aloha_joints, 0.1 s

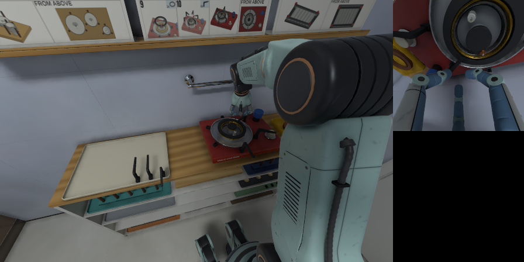R joints 21 13 91 -15 49 -36, 493 -251 160, 17 -34 -92, 91 41 2, 30, tips 0 -24 147, 20 12 146, -19 12 146. Torso joints 151. Base. Head -23 45. Camera 58 179 584, 65 -27 -71, -39 -92 0
[0.363, 0.227, 1.595, -0.261, 0.861, -0.627, 0.21, 0.000, -0.024, 0.147, 0.020, 0.012, 0.146, -0.019, 0.012, 0.146, 0.151, 0.000, 0.000, 0.000, -0.395, 0.784]

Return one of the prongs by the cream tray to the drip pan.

[0.277, 0.124, 1.752, -0.291, 0.789, -0.624, 0.21, 0.000, -0.024, 0.147, 0.020, 0.012, 0.146, -0.019, 0.011, 0.147, 0.151, 0.000, 0.000, 0.000, -0.394, 0.784]
